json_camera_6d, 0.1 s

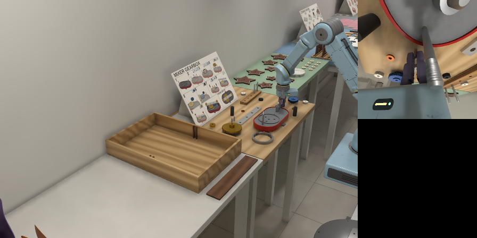R 541 -75 1897, 4 89 46, -100 4 2, 6. Base. Camera 1702, -4 -89 -46
{"arm": {"position": [0.541, -0.075, 1.897], "rotation": [-0.001, 0.456, -0.890, -0.999, 0.038, 0.021], "gripper": 0.006}, "base": [0.000, 0.000, 0.000]}

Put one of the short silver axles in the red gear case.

{"arm": {"position": [0.538, -0.104, 1.879], "rotation": [-0.054, 0.457, -0.888, -0.998, 0.014, 0.067], "gripper": 0.000}, "base": [0.000, 0.000, 0.000]}
